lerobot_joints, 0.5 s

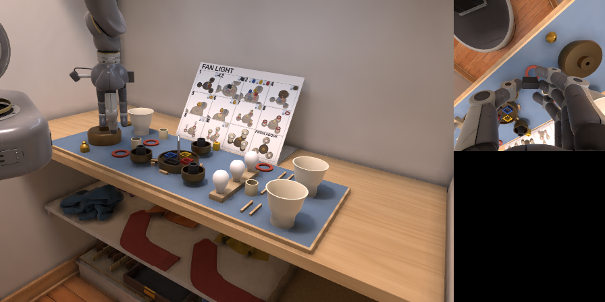R joints -29 25 14 123 -19 36 -28, 390 306 125, 1 4 -100, 35 93 4, 29, tips 0 -25 175, 30 18 176, 0 27 179, -30 18 176. Torso joints 791. Base. Camera 77 -646 440, 57 73 -38, 80 -60 6
{"j1.pos": -29.4, "j2.pos": 25.2, "j3.pos": 14.5, "j4.pos": 123.1, "j5.pos": -19.1, "j6.pos": 35.7, "j7.pos": -27.5, "grip.pos": 19, "thumb_x.pos": 0.0, "thumb_y.pos": -25.2, "thumb_z.pos": 174.9, "index_x.pos": 30.3, "index_y.pos": 18.5, "index_z.pos": 176.5, "middle_x.pos": 0.0, "middle_y.pos": 27.2, "middle_z.pos": 178.7, "ring_x.pos": -30.3, "ring_y.pos": 18.4, "ring_z.pos": 176.5, "t1.pos": 790.5, "forward.pos": 0.0, "left.pos": 0.0, "turn_left.pos": 0.0}

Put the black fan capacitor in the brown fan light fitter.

{"j1.pos": -2.8, "j2.pos": 29.1, "j3.pos": 21.9, "j4.pos": 122.2, "j5.pos": -24.0, "j6.pos": 35.7, "j7.pos": -74.6, "grip.pos": 9, "thumb_x.pos": 0.0, "thumb_y.pos": -19.5, "thumb_z.pos": 173.6, "index_x.pos": 30.3, "index_y.pos": 18.8, "index_z.pos": 176.5, "middle_x.pos": 0.0, "middle_y.pos": 17.1, "middle_z.pos": 176.0, "ring_x.pos": -30.3, "ring_y.pos": 18.7, "ring_z.pos": 176.6, "t1.pos": 790.5, "forward.pos": 0.0, "left.pos": 0.0, "turn_left.pos": 0.0}
